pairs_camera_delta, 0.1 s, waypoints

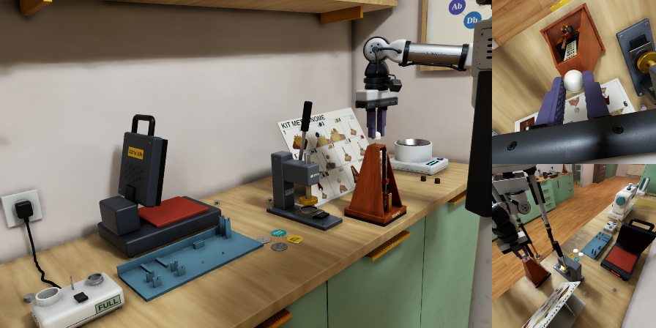R 365 -88 1070, 7 97 24, -89 17 -42, 22. Camera 446, -7 -97 -24

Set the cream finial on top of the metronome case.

position x=+1 y=+6 z=+1 rotation rx=-0.2 ry=+0.0 rz=+0.2 grip=-22
